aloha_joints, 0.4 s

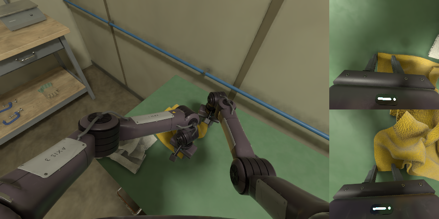R joints 33 1 3 47 -13 -77 33, 609 -219 818, 3 6 -100, 38 92 7, 41. L joints 60 -9 -99 51 -69 -24 109, 440 -76 819, 4 5 -100, 64 77 7, 40. Torso joints 855. Base. Head 0 52. Camera 132 -2 1558, 61 0 -79, 0 -100 0
[1.054, -0.151, -1.726, 0.889, -1.201, -0.416, 1.896, 0.37, 0.575, 0.017, 0.053, 0.812, -0.234, -1.352, 0.571, 0.37, 0.855, 0.000, 0.000, 0.000, 0.000, 0.907]

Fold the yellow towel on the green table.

[1.050, -0.154, -1.729, 0.880, -1.195, -0.414, 1.889, 0.37, 0.585, 0.018, 0.049, 0.785, -0.230, -1.336, 0.568, 0.37, 0.855, 0.000, 0.000, 0.000, 0.000, 0.907]
